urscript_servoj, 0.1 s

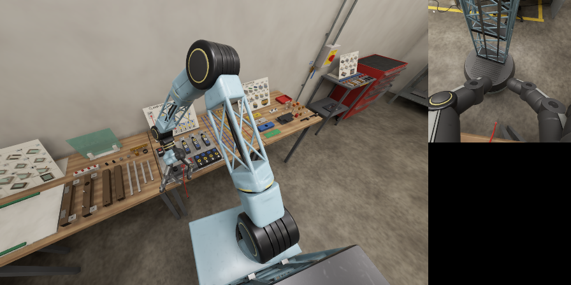R joints -6 42 26 111 -5 75 -70, 418 222 1117, -69 -20 -70, -28 96 1, 22, tips 0 -24 175, 30 125 157, 0 22 178, -30 123 158. Torso joints 687. Base. Head -17 49. Camera 14 180 1836, 63 -20 -75, -30 -96 0
servoj([-0.1073, 0.7368, 0.4590, 1.9371, -0.0882, 1.3111, -1.2175])
rq_move(217)
set_thumb([0.000, -0.024, 0.175])
set_index([0.030, 0.125, 0.157])
set_middle([0.000, 0.022, 0.178])
set_ring([-0.030, 0.123, 0.158])
set_torso([0.687])
set_base([0.000, 0.000, 0.0000])
set_head([-0.3005, 0.8496])

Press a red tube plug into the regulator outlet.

servoj([-0.2471, 0.8117, 0.4660, 1.8989, -0.2279, 1.3204, -1.2721])
set_thumb([0.000, -0.025, 0.175])
set_ring([-0.030, 0.125, 0.157])
set_base([0.000, 0.000, 0.0004])
set_head([-0.2982, 0.8501])
